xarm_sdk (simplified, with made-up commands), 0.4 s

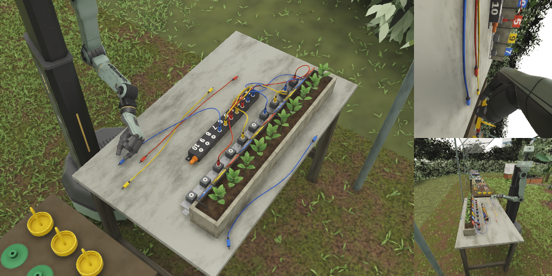R -55 -456 848, -82 -29 -50, 33 -95 2, 7, tips 20 37 149, 21 74 150, 8 52 90, -13 48 80. Base. Camera -380 -1541 2270, 36 52 -77, 83 -56 0
arm.set_servo_cartesian([-55.2, -456.1, 847.8, 177.6, 60.0, 16.9])
arm.set_gripper_position(50)
arm.move_thumb(19.6, 37.4, 149.1)
arm.move_index(21.2, 74.3, 150.2)
arm.move_middle(8.0, 52.3, 89.8)
arm.move_ring(-13.5, 48.1, 80.1)
base.move(0.0, 0.0, 0.0)

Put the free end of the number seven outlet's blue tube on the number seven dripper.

arm.set_servo_cartesian([-56.4, -455.8, 840.7, 177.2, 59.9, 16.6])
arm.move_thumb(19.8, 37.4, 149.1)
arm.move_index(21.2, 73.6, 149.9)
arm.move_middle(8.0, 52.1, 89.7)
arm.move_ring(-13.5, 48.1, 80.2)
base.move(0.1, 0.0, 0.0)
